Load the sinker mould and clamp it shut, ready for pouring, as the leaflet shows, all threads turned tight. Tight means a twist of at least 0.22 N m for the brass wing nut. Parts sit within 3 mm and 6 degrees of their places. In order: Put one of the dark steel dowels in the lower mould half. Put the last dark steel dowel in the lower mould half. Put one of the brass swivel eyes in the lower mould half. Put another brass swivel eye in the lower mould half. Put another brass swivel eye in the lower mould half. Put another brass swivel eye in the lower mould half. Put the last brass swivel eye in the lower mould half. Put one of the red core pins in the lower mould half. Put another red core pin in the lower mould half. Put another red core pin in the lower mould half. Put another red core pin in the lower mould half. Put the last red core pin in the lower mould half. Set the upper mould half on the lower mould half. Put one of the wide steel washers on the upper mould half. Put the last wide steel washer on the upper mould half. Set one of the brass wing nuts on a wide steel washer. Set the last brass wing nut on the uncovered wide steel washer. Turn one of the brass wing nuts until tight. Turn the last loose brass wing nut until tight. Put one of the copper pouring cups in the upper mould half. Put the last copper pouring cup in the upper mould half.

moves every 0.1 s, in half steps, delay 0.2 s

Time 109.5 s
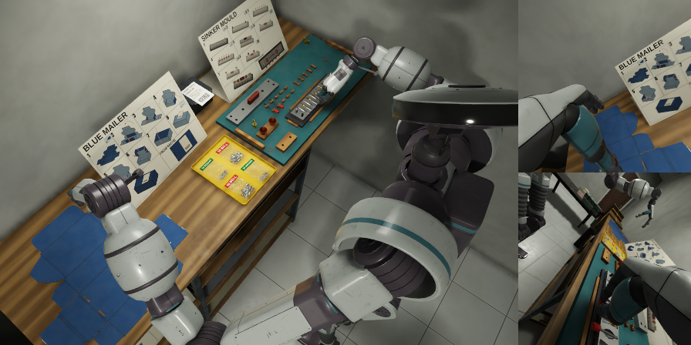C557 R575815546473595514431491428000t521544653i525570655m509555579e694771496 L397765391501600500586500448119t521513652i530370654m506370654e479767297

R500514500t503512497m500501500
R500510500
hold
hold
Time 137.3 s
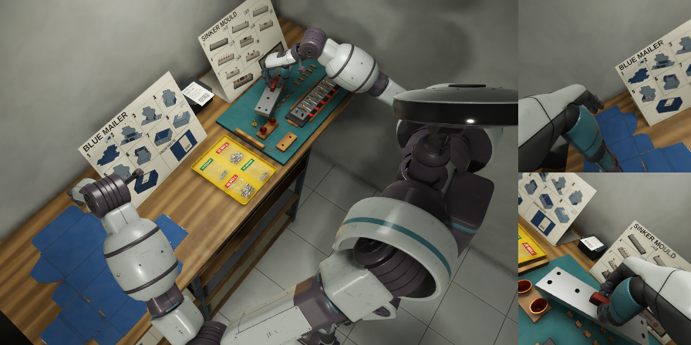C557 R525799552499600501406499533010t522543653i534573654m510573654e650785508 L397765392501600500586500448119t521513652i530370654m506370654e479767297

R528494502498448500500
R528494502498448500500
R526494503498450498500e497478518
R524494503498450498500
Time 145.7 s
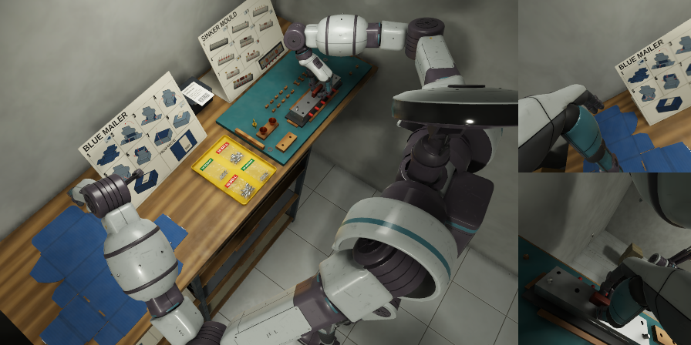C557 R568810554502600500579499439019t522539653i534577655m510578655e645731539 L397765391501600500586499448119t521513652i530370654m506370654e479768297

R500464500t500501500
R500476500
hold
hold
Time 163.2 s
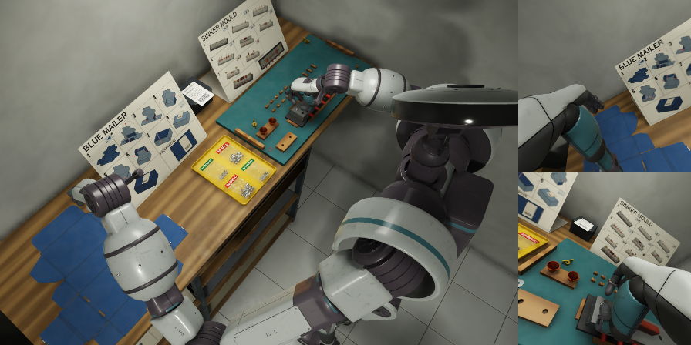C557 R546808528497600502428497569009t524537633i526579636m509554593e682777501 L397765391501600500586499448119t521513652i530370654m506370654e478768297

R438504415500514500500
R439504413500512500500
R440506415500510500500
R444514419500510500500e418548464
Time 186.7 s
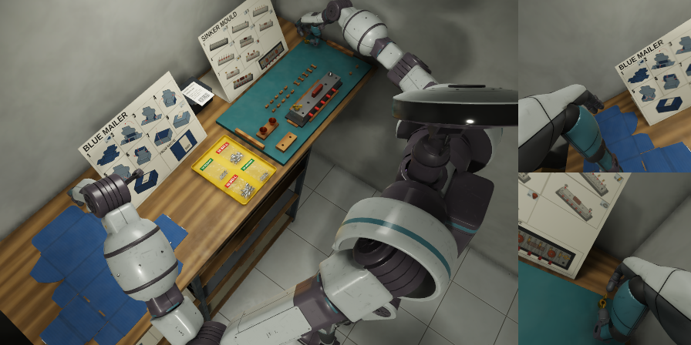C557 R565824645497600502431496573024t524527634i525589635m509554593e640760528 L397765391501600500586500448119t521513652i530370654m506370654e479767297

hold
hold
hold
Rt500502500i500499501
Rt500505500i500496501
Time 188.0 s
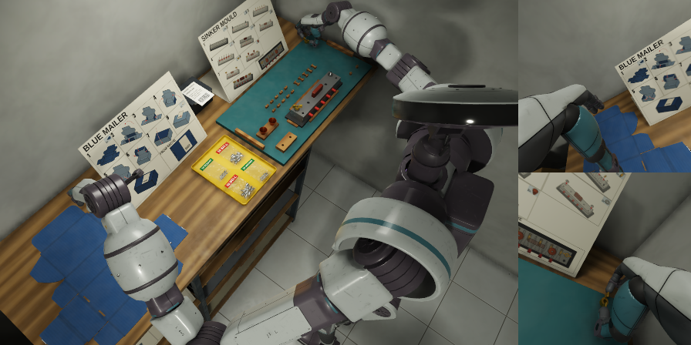C557 R565825645497600503431496573018t524531633i525585635m509554589e639761528 L397765391501600500586500448119t521513652i530370654m506370654e479768297

Rt501504499m500500496
Ri501496499m500500496
R500490500
R500478498t500503499m500500496
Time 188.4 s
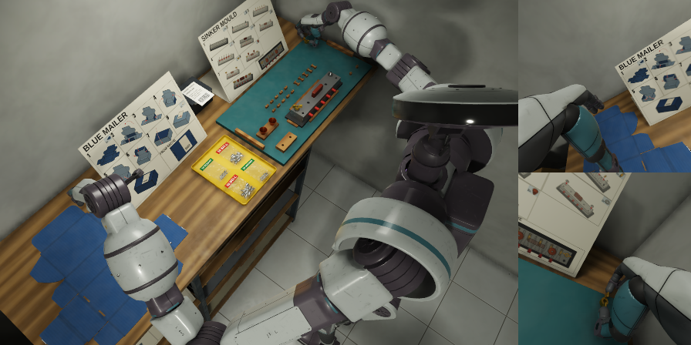C557 R565825645497600503431496573018t524531633i525585635m509554584e639761528 L397765391501600500586500448119t521513652i530370654m506370654e479767297

R500462496500498500500
R503450488500494500500
R512444469500484500500m500502498
R519446447500472500500
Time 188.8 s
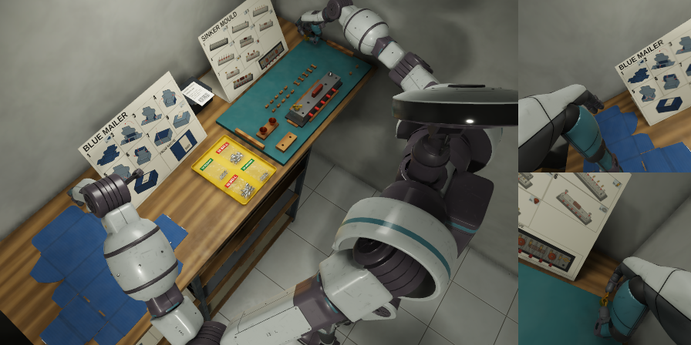C557 R564820645497600503431496572018t525531633i526585635m509554580e641760528 L397765391501600500586500448119t521513652i530370654m506370654e479767297

R526464423498460500500
R531478408498450500500
R533488400498444500500
R534490398496442502500
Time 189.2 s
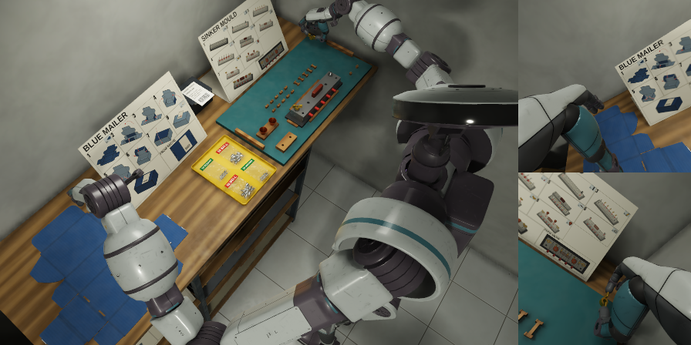C557 R569810632497600503416496554019t525531633i526585635m509556578e656757527 L397765391501600500586500448119t521513652i530370654m506370654e479767297

R532492398496440502500
R531490400496440500500
R533490400496444500500
R533492400496450500500
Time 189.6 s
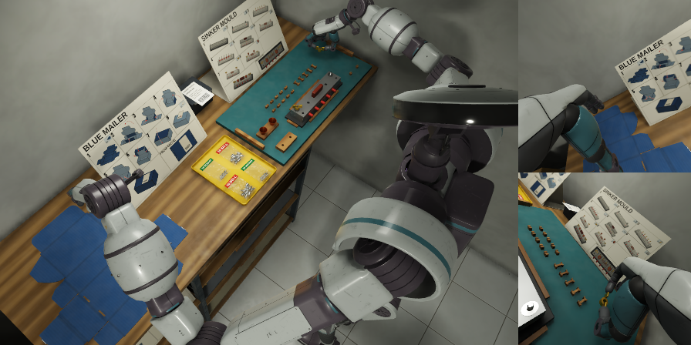C557 R576808610496600503401496514019t525531633i526585635m509556578e672756521 L397765391501600500586500448119t521513652i530370654m506370654e479768297

R531494404496462500500
R527496415494474500500e545496474
R519506441e531502480
R512514467496496498500
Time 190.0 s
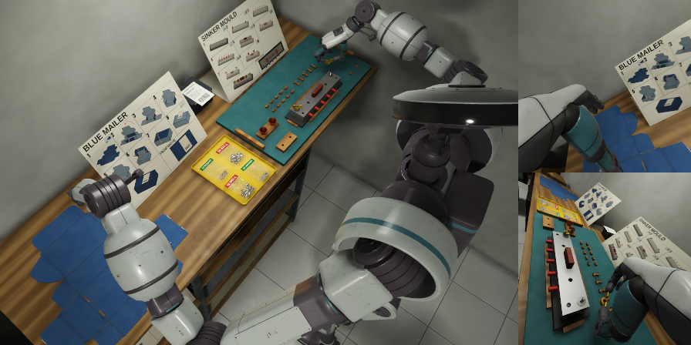C557 R582806589496600502402496482019t525531633i526585635m509556578e683756516 L397765391501600500586500448119t521513652i530370654m506370654e479768297

R505516484
R500506494
hold
hold
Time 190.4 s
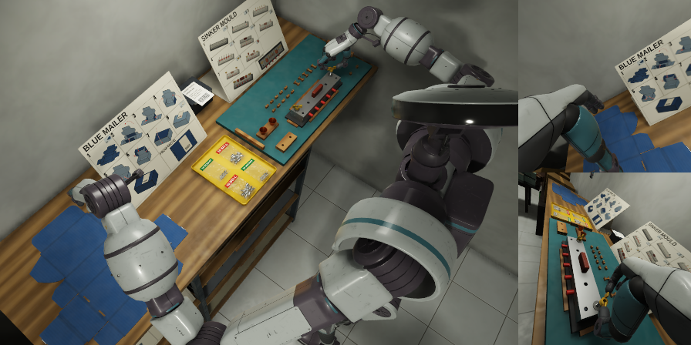C557 R584808583497600500402497479019t525531633i526585635m509556578e688756512 L397765391500600500586500448119t521513652i530370654m506370654e479768297

hold
hold
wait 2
R502502500498500500500
R502506498
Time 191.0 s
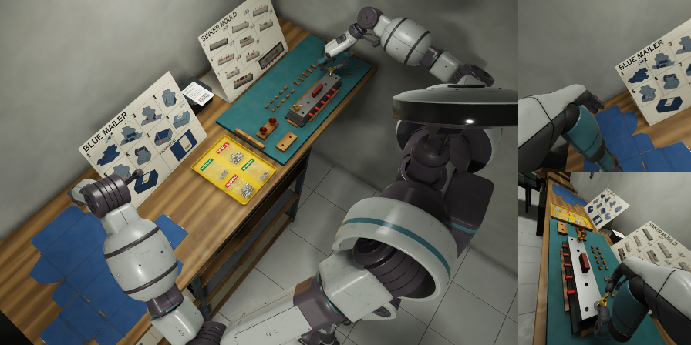C557 R584808582497600500402497479019t525531633i526585635m509556578e688757512 L397765391501600500586500448119t521513652i530370654m506370654e479768297

R500510498
R500512500
R500512502
R500512500
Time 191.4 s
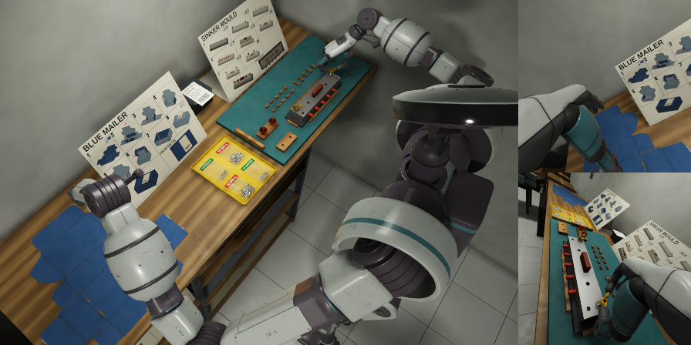C557 R585810582497600499402497479019t525531633i526585635m509556578e688757512 L397765391501600500586500448119t521513652i530370654m506370654e479768297

R500508500
R500504500
hold
hold
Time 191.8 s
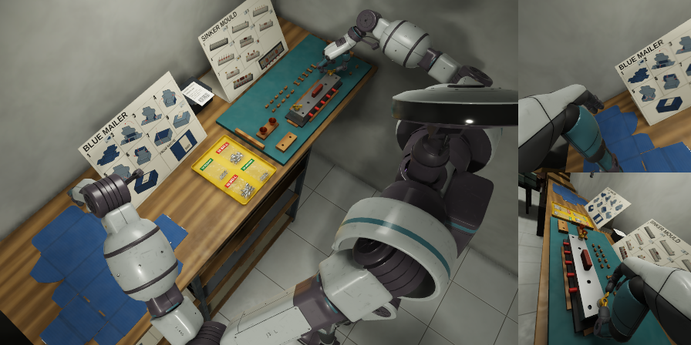C557 R584812582497600499402497479019t525531633i526585635m509556578e688758512 L397765391501600500586500448119t521513652i530370654m506370654e479768297

hold
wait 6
R502500500500500502500t500501500i500498500
Rt500499500i500500501
R502500500500500502500i500501500
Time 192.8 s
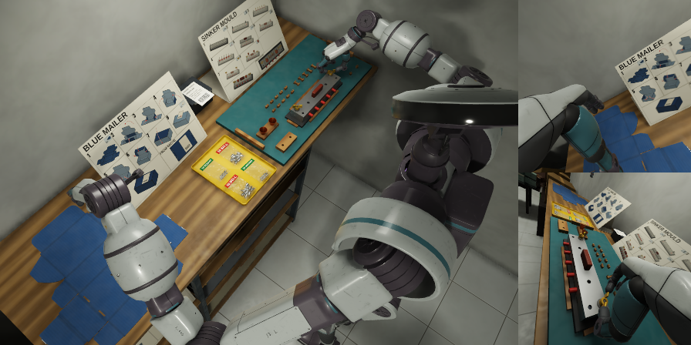C557 R584812582497600499402497479019t525531633i526585635m509556578e687758512 L397765391501600500586500448119t521513652i530370654m506370654e479768297

Rt500499500
Rt500499500i500501499
R500498500t500498500i500501499
R500484500500500498500t500495500i499504500m500500502
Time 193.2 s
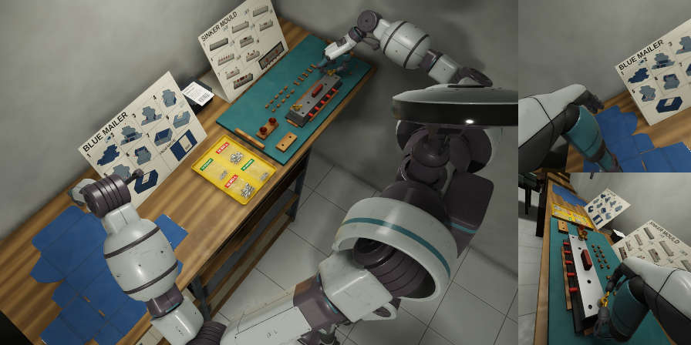C557 R585812582495600499402495479021t525530633i526587636m509556578e688759511 L397765391501600500586500448119t521513652i530370654m506370654e479768297

R500470500t500496500i499505500m500499507
R500454500i499503500m500498509
R500452500m500498509
R500466500i500499500m500500507
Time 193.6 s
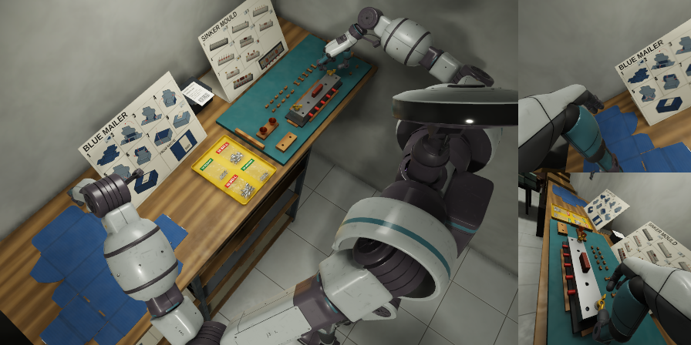C557 R585807582496600499402496479028t524525633i525592635m509555583e688757512 L397765392500600500586500448119t521513652i530370654m506370654e479768297

hold
Rm500501503
hold
hold
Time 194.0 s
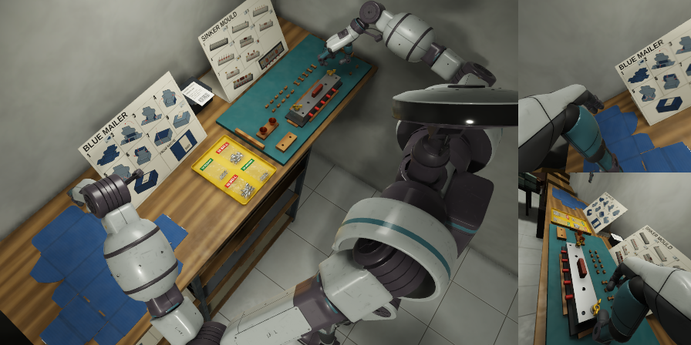C557 R585802582496600499402496479027t524525633i525591635m509554592e689755513 L397765391501600500586499448119t521513652i530370654m506370654e479768297

Rt500498504i499504506
Rt500488515i497516516
Rt500475519i497529517
Rt500468513i499527510
Rt499476504i500519501
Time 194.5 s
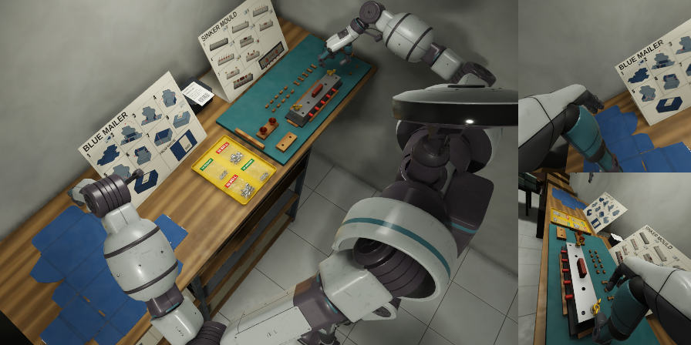C557 R585802582496600499402496479042t525517644i522604649m509555593e689755513 L397765391501600500586500448119t521513652i530370654m506370654e479768297

Rt497488499
Rt497495499
hold
hold
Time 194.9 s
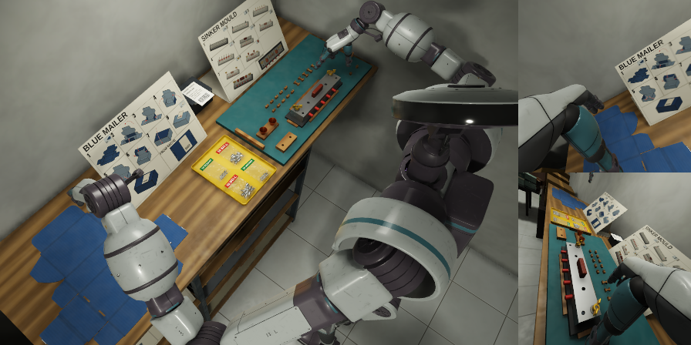C557 R585802582496600499402496479083t523488652i521629653m509555593e689755513 L397765391501600500586500448119t521513652i530370654m506370654e479768297

hold
R498494500500494498500t500508501i500491502
R498492500500486498500t500511501i500487502
R498496500502480498500t500513501i500486501
R500506498502476498500t500511500i500489500
R500508498500480498500t500511500i500490500
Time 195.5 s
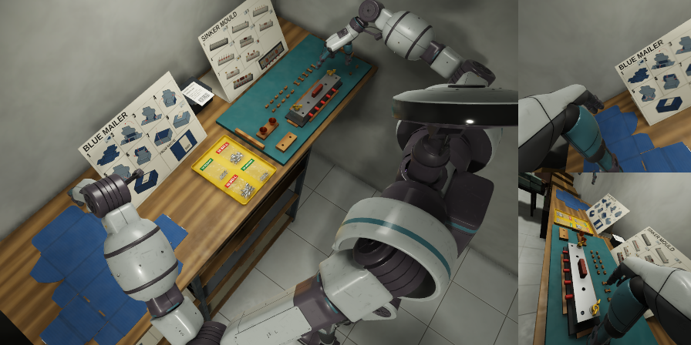C557 R584801582497600499403497474073t522494653i521620655m509555593e688753514 L397765391500600500586500448119t521513652i530370654m506370654e479768297

R500510500500486498500t500511500i500490500
R500508500500492498500t500511500i500490500
R500504500500496498500t500511500i500490500
Rt500510500i500489500
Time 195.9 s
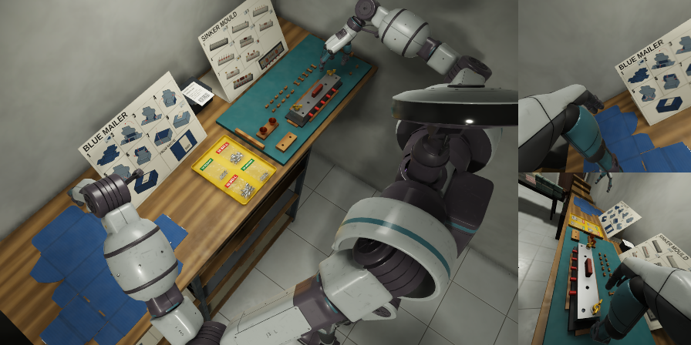C557 R584802582499600500408499461052t522508653i521606655m509555593e685752517 L397765391501600500586499448119t521513652i530370654m506370654e479768297

Rt500510500i501489500
Rt500509500i501495500
Rt500508500i501495500
Rt500499500
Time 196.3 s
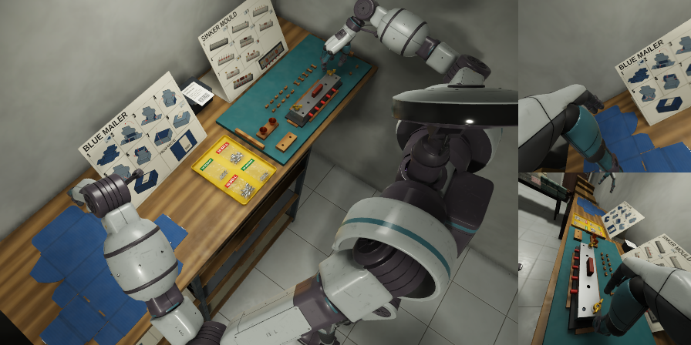C557 R584803582499600500409499459032t522521653i522592655m509555593e684751517 L397765391501600500586500448119t521513652i530370654m506370654e479768297

Rt500502499i500492499m500499497
Rt500501500i500498500m500499500
Rt500501500i500499500m500500501
R502502496i500502500
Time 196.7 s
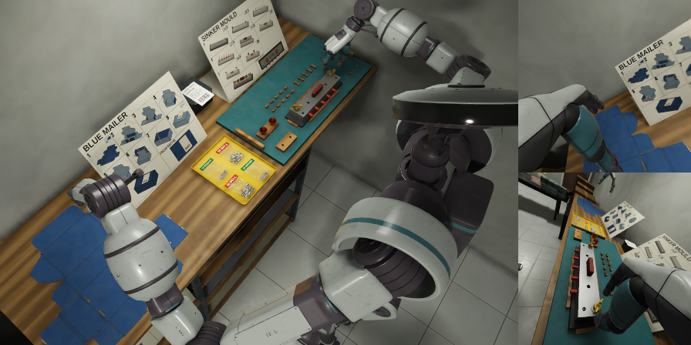C557 R584803582499600500409499459024t522526653i523586655m509555592e684751517 L397765391501600500586500448119t521513652i530370654m506370654e479768297

R511506487i500501500
R519512477500502500500t500504500i500496500m500500499
R523520481t500507499i500493499m500499496
R518526493t500501500i500501500m499500500e513506489
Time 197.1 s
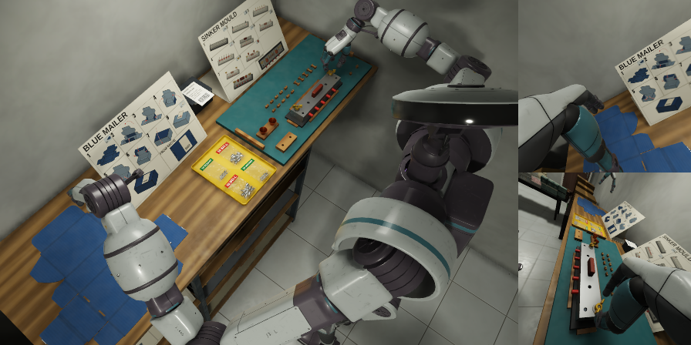C557 R585803581499600500409500459023t522527653i523586654m509554593e685752516 L397765391501600500586499448119t521513652i530370654m506370654e479768297

R501522512t500499500
R485514523
R480506533m500500501
R488502535
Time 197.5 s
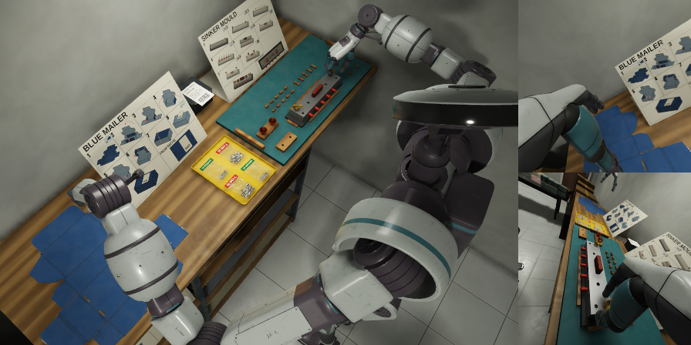C557 R589808579499600500408499460018t522530653i523584654m508554592e688754514 L398765391500600500586500448119t521513652i530370654m506370654e479768297

R502500534i499501500
R516500531
R527500523
R533500514
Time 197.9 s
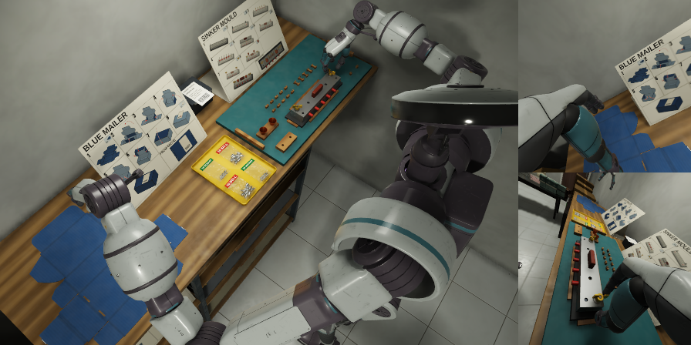C557 R586809586499600500409499459020t522530653i523587655m508554593e682753518 L397765391501600500586499448119t521513652i530370654m506370654e479768297

R534502498
R533502486i500496500
R525500473i500495500
R514502465
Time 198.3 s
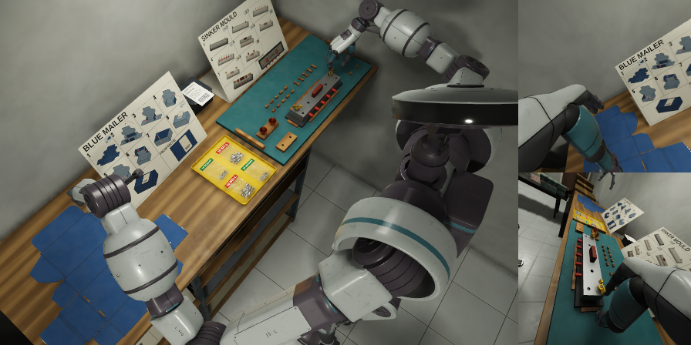C557 R592809589499600500408499460021t522530653i522589655m508554593e684752517 L397765392501600500586500448119t521513652i530370654m506370654e479768297

R500502462i500496499
R486502463
R473504473i499501500e502498500
R467504484i499503500
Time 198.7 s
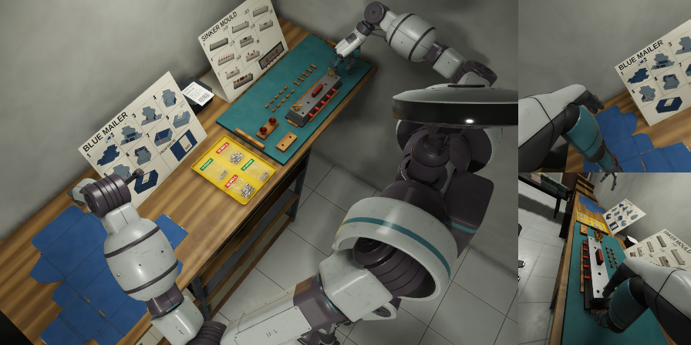C557 R596809583499600500408499460018t522530653i523583655m508554593e690754513 L397765392501600500586500448119t521513652i530370654m506370654e479768297

R464502500i499504501
R465500514i499505501
R475498527i499505501
R486498533i499505500
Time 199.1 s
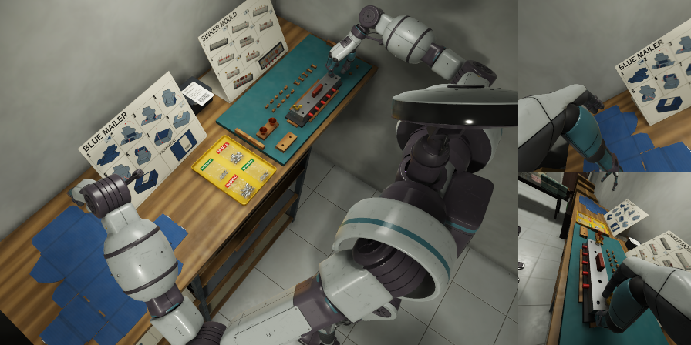C557 R590809579500600500408500460018t522530653i523583654m508554593e688754514 L397765391501600500586500448119t521513652i530370654m506370654e479768297

R498500536
R512502533i499502500
R525502525
R533500516i500498500
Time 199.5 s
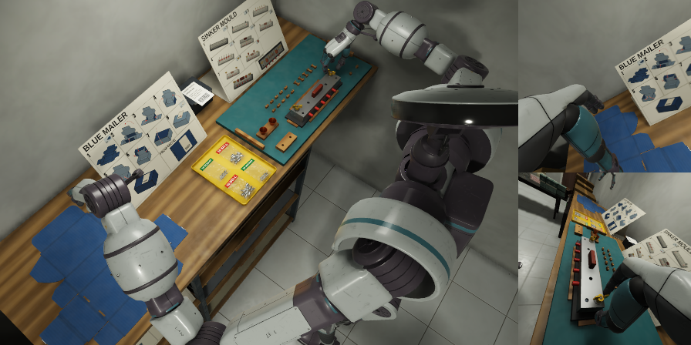C557 R586809586500600500409499459021t522530653i522589655m508554593e682752518 L397765391500600500586500448119t521513652i530370654m506370654e479768297

R536500502i500496500
R535502488i500494499
R525502475i500493499
R516502467i500493499
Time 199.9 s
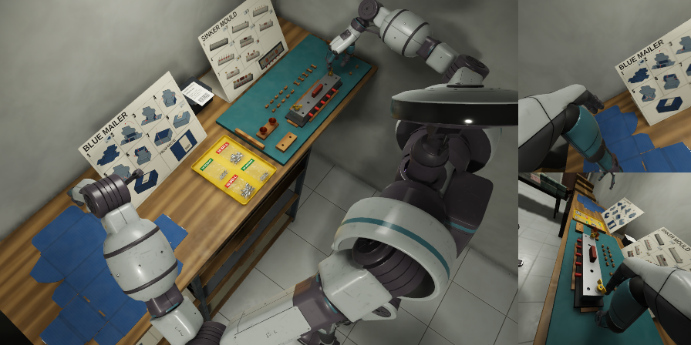C557 R592809589499600500408499460023t522530653i522592655m508554593e684752517 L397765391501600500586500448119t521513652i530370654m506370654e479768297

R504502462
R490502461
R476502471i499501500e504498498
R467504482i499503500
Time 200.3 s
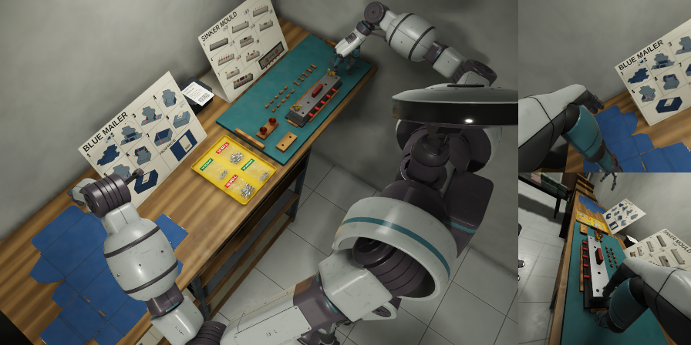C557 R596809584499600500408499460018t522530653i523583654m508554593e690753513 L397765392501600500586500448119t521513652i530370654m506370654e479768297

R464502496
R465502510i499505501
R473498525
R482498531i499505501
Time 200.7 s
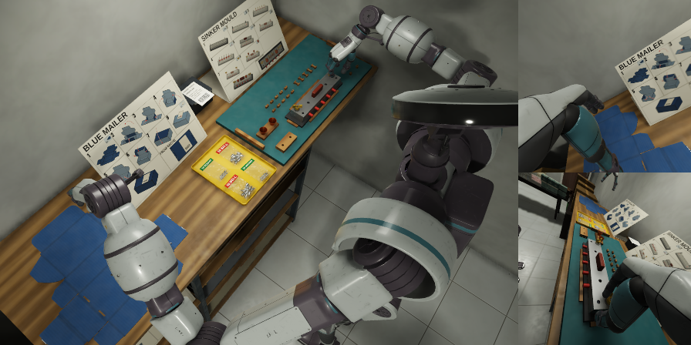C557 R590809579500600500408500460018t522530653i523582654m508554593e689753514 L397765391501600500586500448119t521513652i530370654m506370654e479768297

R496500534
R508502534i499502500
R523502527500502500500
R531500518
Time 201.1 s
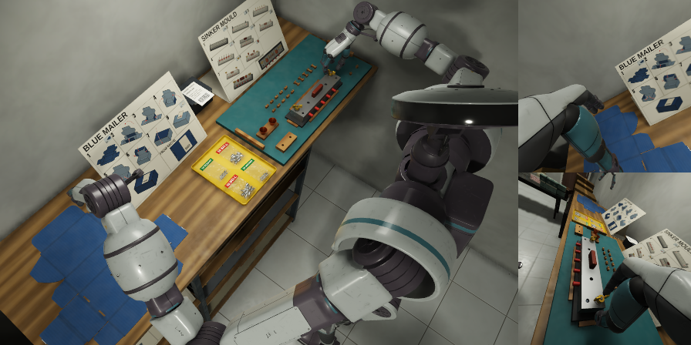C557 R586809585500600500409499459021t522530653i522588655m508554593e683752518 L397765391500600500586500448119t521513652i530370654m506370654e479768297

R536500504i500497499
R534500492i500496499
R529502480i500494499
R520502469i500494499
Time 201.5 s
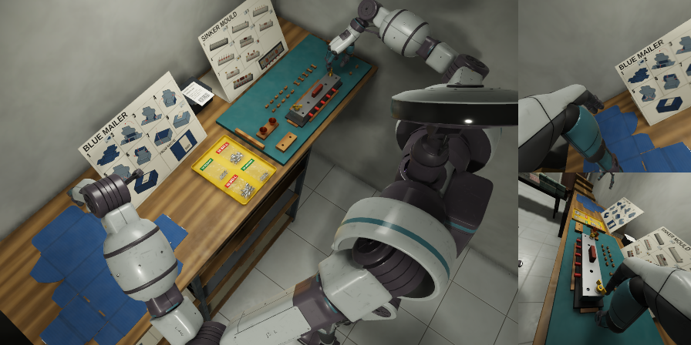C557 R592809589499600499408499460023t522530653i522591655m508554593e684752518 L397765391501600500586500448119t521513652i530370654m506370654e479768297

R506502460
R492502460i500498500e517502487
R478502469
R467502478
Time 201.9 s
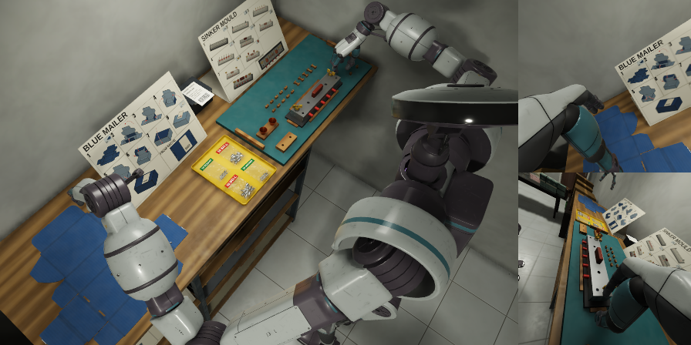C557 R596809584499600500408499461019t522530653i523584654m508554593e690753513 L397765392501600500586500448119t521513652i530370654m506370654e479768297

R464504494i499503501
R464502508i499504501
R471500522i499505501
R480498529
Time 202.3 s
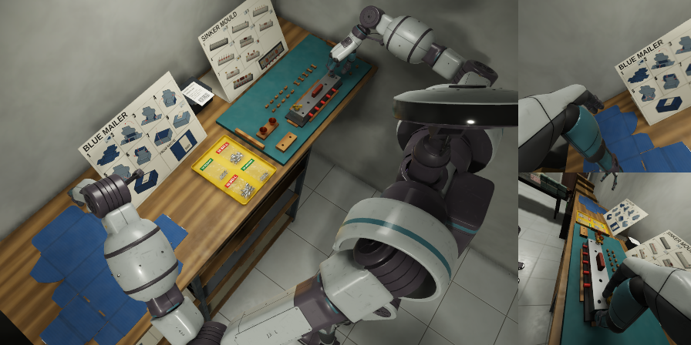C557 R590810579500600500408500460018t522530653i523582654m508554593e689753514 L397765391501600500586499448119t521513652i530370654m506370654e479768297

R494500534i499504500
R506500534i499502500
R520500529i499501500
R529502520i499499500
